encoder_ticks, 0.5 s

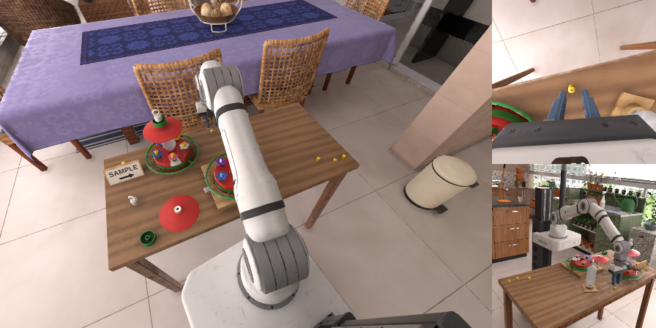R joints 12 61 62 0 57 3, 745 -150 53, 1 0 -100, -26 -96 -1, 28. Torso joints 476. Base. Head -31 52. Camera -12 111 740, 53 -32 -79, -51 -86 0
2190,2745,2748,2052,2695,2078,28,476,0,0,2048,1696,2639

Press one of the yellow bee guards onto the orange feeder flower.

2185,2762,2752,2052,2675,2089,28,476,0,0,2048,1697,2639
